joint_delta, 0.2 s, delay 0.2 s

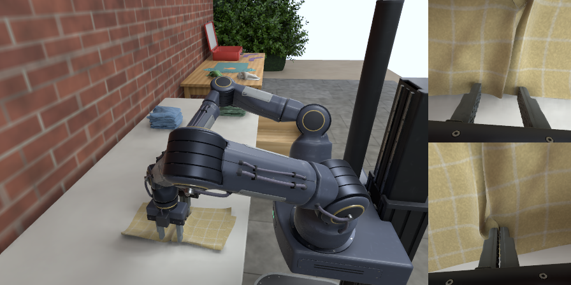R joints 7 75 48 90 -76 66 -12, 471 23 816, 1 5 -100, 100 -9 0, 2. L joints 19 56 34 99 -65 55 -40, 480 150 823, 0 0 -100, -100 5 0, 48. Torso joints 530. Base. Camera 214 729 1457, 19 -87 -46, -98 -19 -3

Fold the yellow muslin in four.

R500500500500500500500503 L499503497500498497507500 B500500500
